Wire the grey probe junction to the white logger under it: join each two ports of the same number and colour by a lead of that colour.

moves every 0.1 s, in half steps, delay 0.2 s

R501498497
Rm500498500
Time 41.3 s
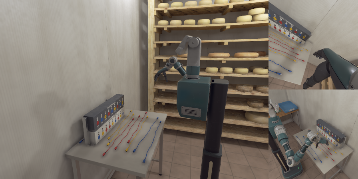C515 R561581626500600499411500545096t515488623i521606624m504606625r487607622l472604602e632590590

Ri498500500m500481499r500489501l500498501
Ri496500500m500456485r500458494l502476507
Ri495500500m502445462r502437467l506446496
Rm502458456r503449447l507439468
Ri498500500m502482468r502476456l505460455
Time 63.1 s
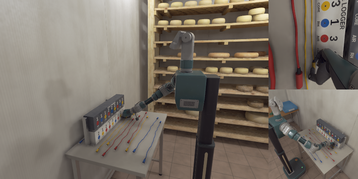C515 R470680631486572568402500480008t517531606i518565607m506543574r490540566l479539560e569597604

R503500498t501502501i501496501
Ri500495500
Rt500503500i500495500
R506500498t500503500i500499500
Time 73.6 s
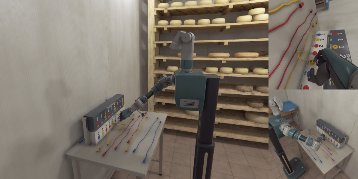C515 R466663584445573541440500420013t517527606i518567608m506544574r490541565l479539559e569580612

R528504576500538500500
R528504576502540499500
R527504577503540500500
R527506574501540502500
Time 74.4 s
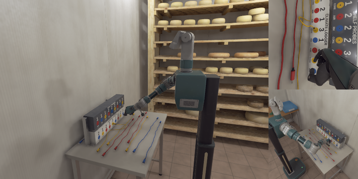C515 R478666618476572565406500466013t517527606i518567608m506544574r490540566l479539559e578582612

R527506574503540500500e489502498
R524512570501540502500
R523518562500540500500
R521530549500538500500
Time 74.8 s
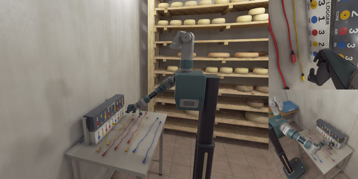C515 R484667635496572569400500494013t517527606i518567608m506544574r490540566l479539559e578582612

R515532541502536499500
R510528527503528500500
R506516515501518502500
R506508505500508500500
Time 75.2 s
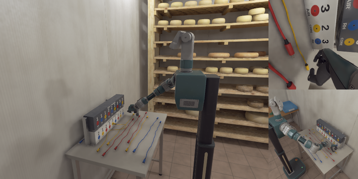C515 R489673647515572568402500522013t517527606i518567608m506544574r490540566l479539559e573587610

hold
hold
R500500497
hold
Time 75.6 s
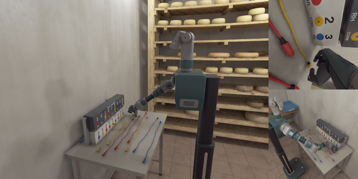C515 R490676649521572566405500530013t517527606i518567608m506544574r490540566l479539559e571590608

hold
hold
R502502499
R499510498501502502500
R499516498
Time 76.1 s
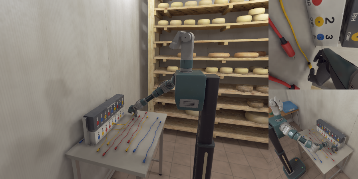C515 R490676649521572566405500530013t517527606i518567608m506544574r490540566l479539559e571590608

R499518498
R502510499
R500504497
R502500499t500505501i500495500
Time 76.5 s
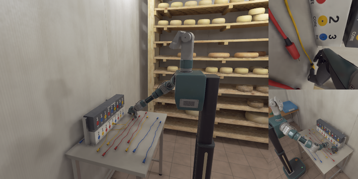C515 R489680649521572566405500531013t517527606i518567608m506544574r490540566l479539559e569592607

hold
Rt500504500i500495500
Ri501495500
Rt501501500i501495500
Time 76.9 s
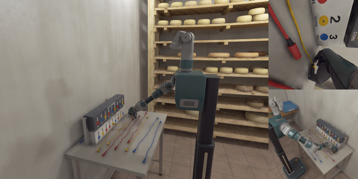C515 R489680649521572566405499531007t517531607i518563608m506544574r490540566l479539559e569593606

R502500499t501501500i501495500
Rt500503500i500495500
Rt500504500i500497500
Rt500501499i500498499
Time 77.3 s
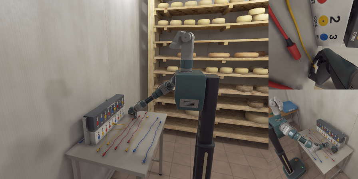C515 R489680649521572566405499531003t517533607i519558608m506544574r490540566l479539559e569593606

R503500498t501504497i501495497m500500497r500500497l501501498
Rt501506496i501493495
Rm500500497l501501497
Rt501507497i502492496m500500497r500500497
Rm500500497l500500498
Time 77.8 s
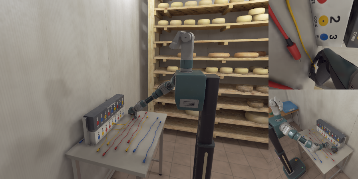C515 R489680649521572566405499531002t518534606i518558608m507544572r490541564l479539558e569593606

Rm500500497r500500497l500500498
Rm500500497r500500497l500500498
hold
R501498494m500500497r500501497l500501498
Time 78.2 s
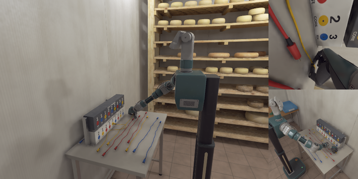C515 R489680649521572566405499531002t518534606i519557608m507544569r490541561l479540555e569593606

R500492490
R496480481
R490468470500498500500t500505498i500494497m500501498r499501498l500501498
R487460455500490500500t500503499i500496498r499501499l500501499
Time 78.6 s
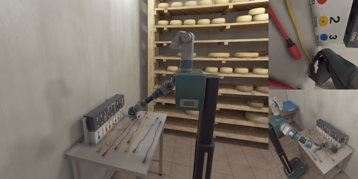C515 R489680649521572566405499531002t518534606i520557608m507544565r491541558l479541553e569593607

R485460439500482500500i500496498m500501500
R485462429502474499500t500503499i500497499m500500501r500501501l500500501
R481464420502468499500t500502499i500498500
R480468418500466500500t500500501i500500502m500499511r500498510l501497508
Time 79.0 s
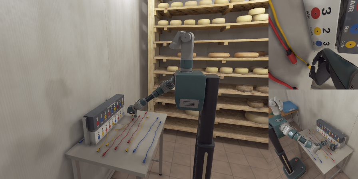C515 R486673640516572567403499524000t518536605i519554606m507545563r490542556l478542551e572589609

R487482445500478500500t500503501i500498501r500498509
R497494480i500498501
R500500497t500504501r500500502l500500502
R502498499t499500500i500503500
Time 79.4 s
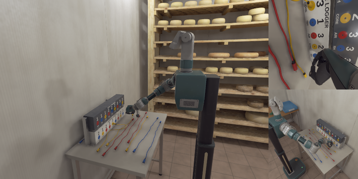C515 R482666626502571570400499504000t518538606i519553608m507543572r490540564l479539558e574587610

Rt500494500i499509500
Rt499488499i498514499
Rt500488501
Rt500492501
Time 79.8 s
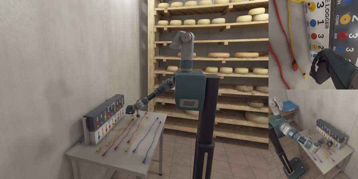C515 R482667626502571570400500503000t517539607i519554608m507544575r490540566l479539560e575587610

Rt500497500
hold
R500496497
R500494497
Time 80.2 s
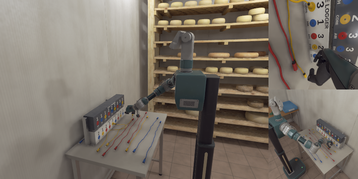C515 R482667626502571570400500504013t517527607i517567607m507544575r490540566l479539560e575587610

R500490497
R503486498
R503486498
R502488499
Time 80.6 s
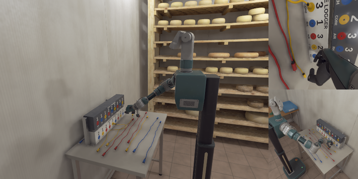C515 R482665626502571570400500504013t517527606i517567607m507544575r490540566l479539560e575586610

R500492497
hold
hold
hold
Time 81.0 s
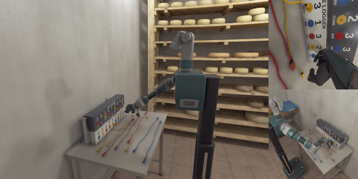C515 R482664625502571570400500504013t517527606i517567607m507544575r490540566l479539560e575585611

R502498499
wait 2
R504502509
R507506522
R511514542500502500500
R512522558500504500500
R514530564500504500500
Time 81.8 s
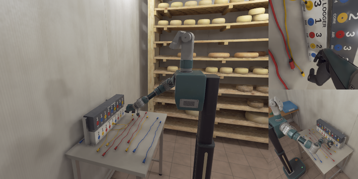C515 R483664628502571570400500504013t517527606i517567607m507544575r490540566l479539560e576585611

R514534559500504500500
R513534548500504500500
R510532537500504500500
R507524522
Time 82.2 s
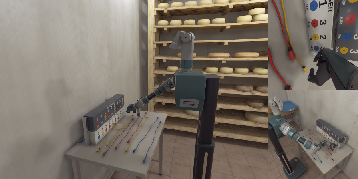C515 R485670639504572570400500506013t517527606i517567607m507544575r490540566l479539560e576587611

R504514512500502500500
R504504505
R503500500
R502498499
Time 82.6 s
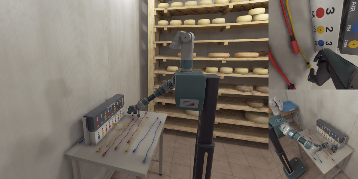C515 R486676647506572569400500509013t517527606i517567607m507544575r490540566l479539560e575589609

hold
hold
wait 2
R502500493
R502504489501500502500
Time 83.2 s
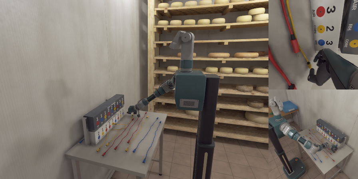C515 R487677647506572569400500509013t517527606i517567607m507544575r490540566l479539560e574590609

R503510488
R503516488
R502518493
R502516496
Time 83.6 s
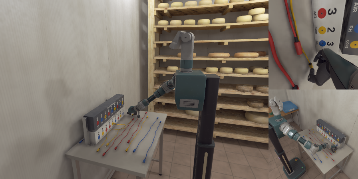C515 R487678646506572569400500509013t517527606i517567607m507544575r490540566l479539560e574591609

R502510499
R502508496t501502501i500498501
R502506496t501504501i500496501
R502504496
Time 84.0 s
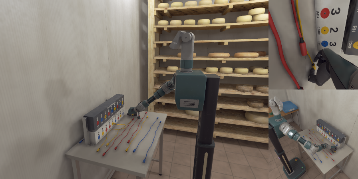C515 R487681645506572570400499509013t516527606i517567607m507544575r490540566l479539560e574592607

R503504498t501504500i501495500
Ri501495500
R505502496t501502500i501495500
R505500496t501502500i501495500
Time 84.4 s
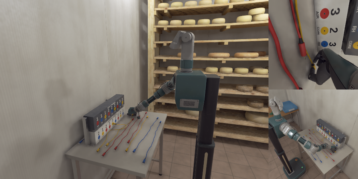C515 R486680645506572569400499509008t517531606i518563608m507544575r490540566l479539560e574593607

Rt500502500i500495500
R505500496500500500500t500503500i500495500
Rt500499500i500499500
Rt501501498i501497498m500500498r500500499l500500499
